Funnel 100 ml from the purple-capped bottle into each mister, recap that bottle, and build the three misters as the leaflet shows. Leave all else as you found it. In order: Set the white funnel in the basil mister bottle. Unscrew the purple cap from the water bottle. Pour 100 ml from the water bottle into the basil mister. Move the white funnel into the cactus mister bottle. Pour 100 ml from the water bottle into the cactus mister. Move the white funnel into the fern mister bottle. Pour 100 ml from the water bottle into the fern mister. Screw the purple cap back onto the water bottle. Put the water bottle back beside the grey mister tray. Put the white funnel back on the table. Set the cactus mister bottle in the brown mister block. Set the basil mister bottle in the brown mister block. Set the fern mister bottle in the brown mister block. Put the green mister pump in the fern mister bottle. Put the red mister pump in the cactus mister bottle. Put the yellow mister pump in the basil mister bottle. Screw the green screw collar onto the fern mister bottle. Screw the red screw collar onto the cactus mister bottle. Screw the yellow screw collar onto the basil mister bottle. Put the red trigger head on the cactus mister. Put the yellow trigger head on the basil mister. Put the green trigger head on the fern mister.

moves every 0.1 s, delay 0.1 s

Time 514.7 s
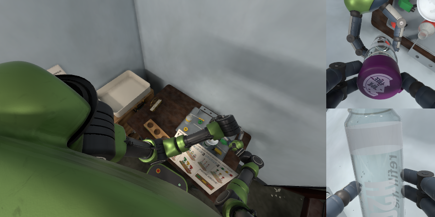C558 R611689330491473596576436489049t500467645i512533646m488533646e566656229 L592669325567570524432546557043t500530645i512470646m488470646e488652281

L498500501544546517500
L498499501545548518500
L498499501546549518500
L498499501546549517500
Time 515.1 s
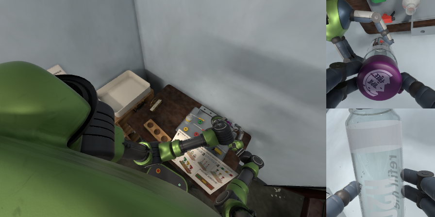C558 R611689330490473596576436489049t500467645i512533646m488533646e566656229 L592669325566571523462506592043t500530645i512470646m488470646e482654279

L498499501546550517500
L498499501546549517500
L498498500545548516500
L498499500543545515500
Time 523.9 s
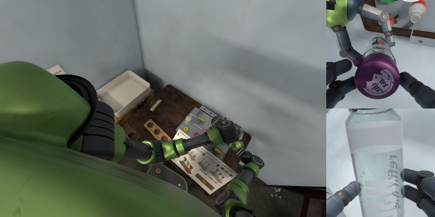C558 R611689330490473596576435490049t500467645i512533646m488533646e566656228 L593669325565572526441526577051t500530646i512456647m488466647e487652279

L499500499522524508500t500481493i500517498m500519496
L499500499531535512500t500473489i500523496m500524493
L498500499539542515500t500476491i500517497m500525493
L498499499543546516500t500476491i500518497m500528492
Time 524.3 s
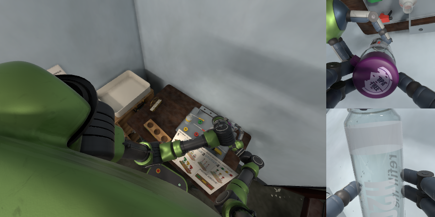C558 R611689330490473596575435490049t500467645i512533646m488533646e566656228 L593669325565572525468497595042t500525644i512463646m488468646e481654278

L497500499544547516500
L497500500545548516500
L497500500544547516500
L497500500542545516500
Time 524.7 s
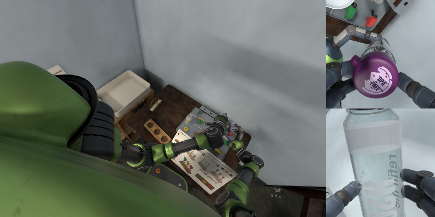C558 R611689330490473596575435489049t500467645i512532646m488533646e566656228 L594669325565572525515456589042t500525644i512464646m488469646e474656277

L497500500537540513500
L497500501531533510500
L497499501522522506500
hold
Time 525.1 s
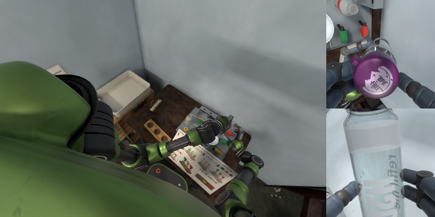C558 R611690330490473596575434489049t500467645i512532646m488533646e566656228 L593670325564572525554434552042t500526644i512464646m488469646e467657276

hold
hold
hold
hold
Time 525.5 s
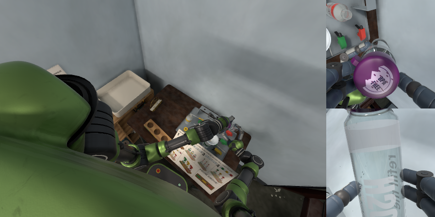C558 R611689330490473596575434489049t500467645i512532646m488533646e566656228 L593669325565571526558431543042t500526644i512465646m488469646e466657276

L498500500503503501500
L498500500505505502500t500481494i500513498m500520495
L497500500505505502500t500493499i500504500m500507499
Lt500501500i500499500m500499500
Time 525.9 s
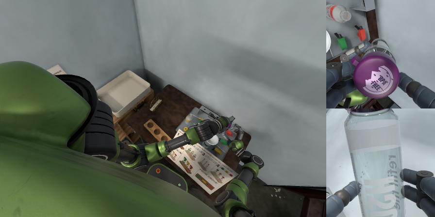C558 R611689330490473596575435489049t500467645i512532646m488533646e566656228 L594669325565572526561431539042t500526644i512464646m488469646e466657276

Lt500502500i500498500m500498500
L497499500500500500500t500502499i500496500m500497500
Lt500503499i500495500m500496500
L498499499499499500500t500515500i500486500m500488500
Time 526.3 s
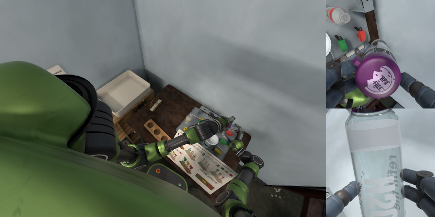C558 R611689330490473596575435489049t500467645i512532646m488533646e566656228 L593669325565571526562431537049t500530644i512462647m488467646e466657276

L498499499497497498500t500518500i500486499m500490500
L499499499493492497500t500514501i500491500
L499500499485484494500t500505501i500500499m500497500
L499500499477475491500t500499500i500505500
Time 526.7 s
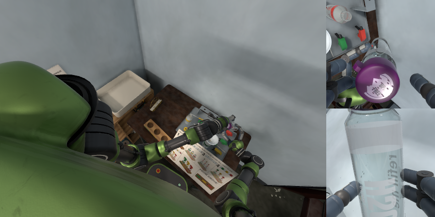C558 R611689330490473596575435490049t500467645i512532646m488533646e566656228 L593669325565572526559431543077t500547645i512449646m488457646e466657276

L499499500468465488500t500498500i500506500
L499498500462457485500
L499497501457451482500
L499498501453446480500
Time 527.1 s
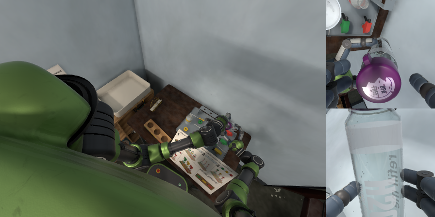C558 R611689330490473596576435490049t500467645i512532646m488533646e566656229 L593670325565572524521452585073t500545645i512455646m488456646e471656276

L499497500451444480500
L498498500449442480500
L498499499448442481500
L498499499448443481500
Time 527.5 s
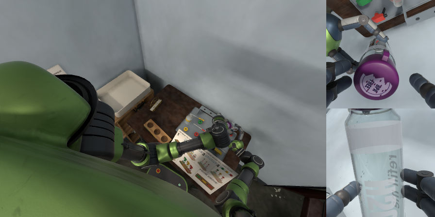C558 R611689330490473596576435490049t500467645i512532646m488533646e566656229 L593670326566571526459506591073t500545645i512455646m488456646e482654278

L498499498448444481500
L498499498449445481500t500498500i500502500m500502500
L498499499456452484500t500495500i500505500m500505500
L498499499465463488500t500495500i500505500
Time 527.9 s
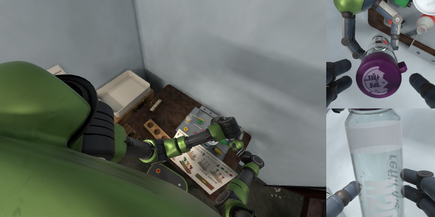C558 R611689330490473596576435490049t500467645i512532646m488533646e566656228 L593670325566570526427552545071t500544645i512456646m488457646e489651281

L497499499477477493500t500495500i500505500m500505500
Lt500495500i500505500m500505500
L499499499t500500501i500505500m500505500
Lt500501500i500505500m500505500
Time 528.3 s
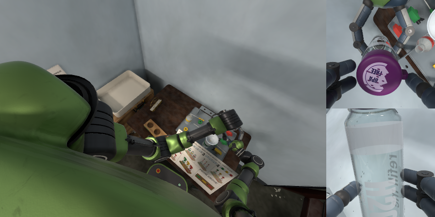C558 R611689330490473596576435490049t500467645i512533646m488533646e566656228 L592670325565571526425565510059t500539645i512463646m488464646e492649284

Li500505500m500505500
Li500505500m500505500
Li500505500m500505500
Li500501500m500505500
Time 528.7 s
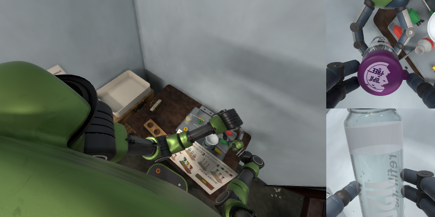C558 R611689330490473596576435490049t500467645i512533646m488533646e566656228 L593670325565571526425565509057t500541645i512467646m488468647e493649284

L498500500504504502500i500499500m500505500
L498500500510510504500m500505500
L499500500519521507500m500505500
L499500500529532511500t500493499i500505499m500504499
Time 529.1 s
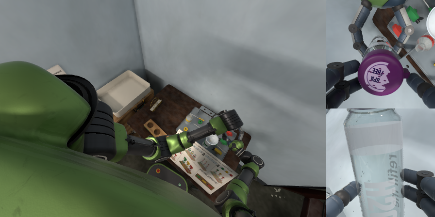C558 R611689330490473596576435490049t500467645i512532646m488533646e566656228 L593670325565572526424561522054t500541645i512466646m488474647e492650283

L498499500536540514500t500482497i500514497m500511496
L498499499541544516500t500473493i500522495m500518494
L497500499540543516500t500477493i500522494m500516494
L497501499538540515500t500478493i500527493m500517495
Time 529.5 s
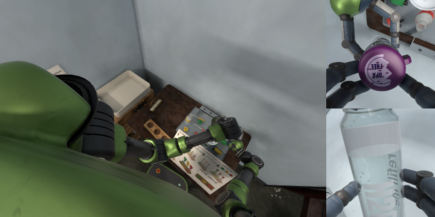C558 R610690330490473596575435490049t500466645i512532646m488533646e566656228 L593669325566571525435536567035t500527643i512469646m488483644e489651281

Ri500480495 L496501500533534513500i500528493
L496501500528530511500
L496501501525526510500i500529492m500516495
L496501501524524509500t500479493i500529491
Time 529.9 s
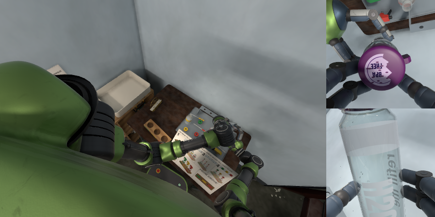C558 R610690330490473596574434489049t500466645i512531646m488532646e566656228 L594669325565572525463501593033t500527643i512469647m488485644e483653278

L496502501523524508500
L496502501523523508500
L496502501523523508500
L496501501523522508500
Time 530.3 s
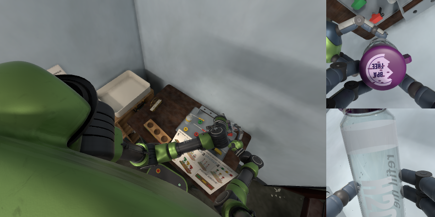C558 R610690330490473596574434489049t500465645i512531646m488532646e566656228 L594669325565572525490476597033t500528644i512470646m488486645e478655277

L496501501520520507500
L496501501516515506500t500476492i500527492
L496501502511510504500
hold
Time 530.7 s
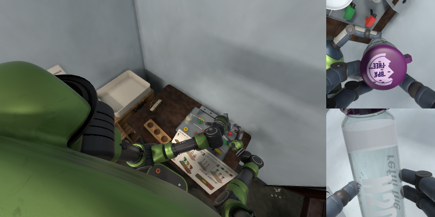C558 R610690330490473596574434489049t500466645i512531646m488532646e566656228 L594669325565572525514457589033t500528644i512471646m488486645e473656276

hold
hold
hold
L496501501t500478492i500524493m500512495
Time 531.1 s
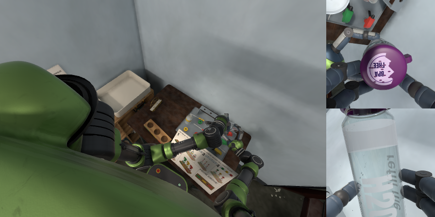C558 R610690330490474596574434489049t500466645i512531646m488532646e566656228 L594669325565572525516455588033t500528644i512471646m488486645e472656276

Lt500490497i500511498m500505498
L495501502t500501500i500500501m500499500
Lt500502500i500498500m500498500
L495501502t500502500i500497500m500497500
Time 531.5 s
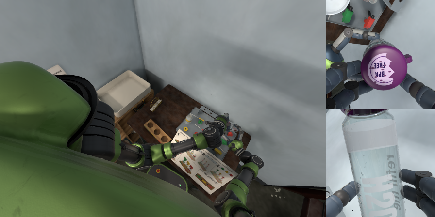C558 R610690330490474596574434489049t500466645i512531646m488532646e566656228 L593669325565572525516454588037t500531644i512470647m488485645e472656276

L495502502t500502500i500496500m500496501
L494503502500500500500t500509500i500491500m500482501
L493503503499500499500t500521501i500483500m500470502
L491503504494496497500t500524500i500486500m500464500
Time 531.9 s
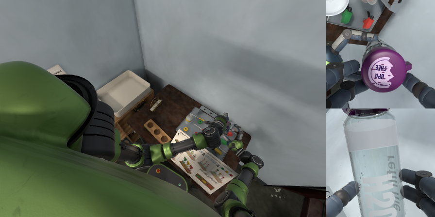C558 R611690330490474596574434489049t500466645i512531646m488532646e566656228 L592670326565572525516454587057t500540645i512461647m488471646e471656276

L491502504488490494500t500521500m500476500
L493501502479480492500t500508500m500492500
L496501501471471489500t500495500i500499500m500501500
L498500499466464488500t500491500
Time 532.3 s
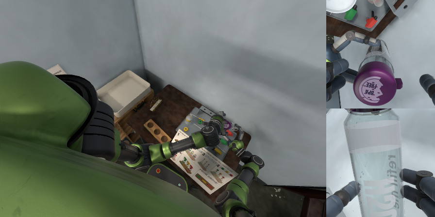C558 R611689330490473596575435490049t500466645i512532646m488532646e566656228 L591671327567571523502467594091t500558645i512452647m488449646e471656276

L499500499464461488500m500502500
L499499499463460488500
L498499499462460488500
L498499500463460488500
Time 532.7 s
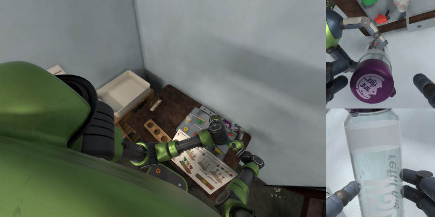C558 R611689330490473596576435490049t500466645i512532646m488532646e566656229 L591671327567570523456513589081t500550645i512452647m488451646e480654279

L498499499464462488500
L498498499470468490500
L498499500476475493500
L498499500485485496500
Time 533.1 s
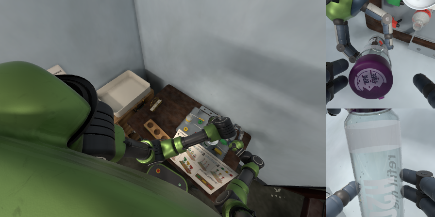C558 R611689330490473596576435490049t500466645i512532646m488532646e566656228 L590671327567570524432546557081t500550645i512452647m488451646e486652281

hold
hold
L498499499499499500500
hold
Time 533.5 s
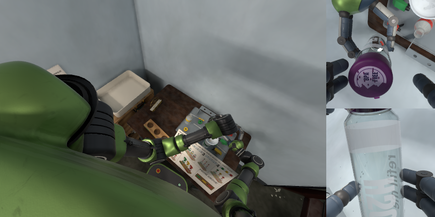C558 R611689330490473596576435490049t500466645i512532646m488532646e566656228 L590671327567571523429550549081t500550645i512452647m488451646e488652282

hold
L500499499
L503498497
L504497496501501501500
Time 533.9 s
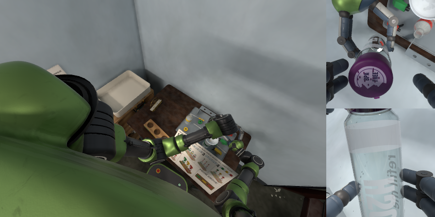C558 R611689330490473596576435490049t500466645i512532646m488532646e566656228 L591671327566571523429550549081t500550645i512452647m488451646e488652282

L505496496
hold
hold
hold
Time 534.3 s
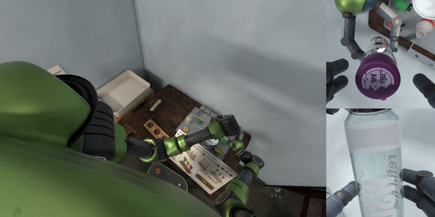C558 R611689330490473596576435490049t500466645i512532646m488532646e566656228 L592670326566572523429549550081t500550645i512452647m488451646e489651282

L498499499t500495500i500504500m500505500
Lt500494500i500505500
Lt500494500m500505500
Lt500494500i500505500m500505500
